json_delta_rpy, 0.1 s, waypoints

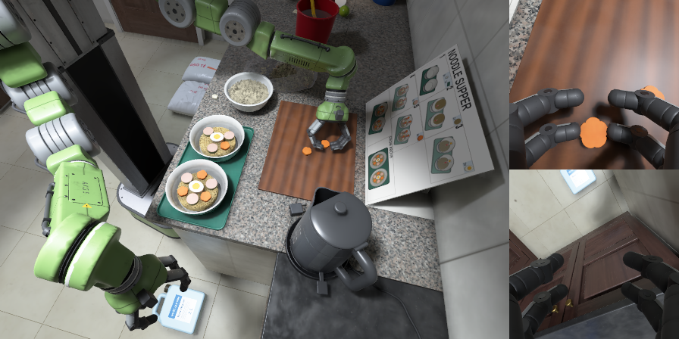R 533 -424 915, 16 -5 -99, 28 96 0, 59, tips 18 -38 147, 18 37 147, -18 37 147, -18 -37 147. L 707 153 819, 22 -55 -81, -93 -37 0, 20, tips 18 19 131, 18 -17 131, -18 -20 130, -18 20 130. Base. Camera 714 -385 1488, -23 46 -86, 89 45 1

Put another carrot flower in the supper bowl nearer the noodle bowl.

{"right": {"position": {"x": 0.6, "y": 0.0, "z": -0.4}, "rotation": {"roll": -0.1, "pitch": 0.1, "yaw": 0.1}, "thumb": {"thumb_x": 0.0, "thumb_y": 0.2, "thumb_z": 0.0}, "index": {"index_x": 0.0, "index_y": 0.3, "index_z": 0.0}, "middle": {"middle_x": 0.0, "middle_y": 0.4, "middle_z": 0.0}, "ring": {"ring_x": 0.0, "ring_y": -0.3, "ring_z": 0.0}}, "left": {"position": {"x": -1.4, "y": -0.1, "z": 1.5}, "rotation": {"roll": -0.1, "pitch": 0.1, "yaw": 0.0}, "grip": 0.06, "thumb": {"thumb_x": 0.0, "thumb_y": -4.0, "thumb_z": -3.0}, "index": {"index_x": 0.0, "index_y": 9.0, "index_z": -5.0}, "middle": {"middle_x": 0.0, "middle_y": 10.0, "middle_z": -4.0}, "ring": {"ring_x": 0.0, "ring_y": -10.0, "ring_z": -4.0}}, "base": {"forward": 0.1, "left": -0.1, "turn_left": 0.0}}
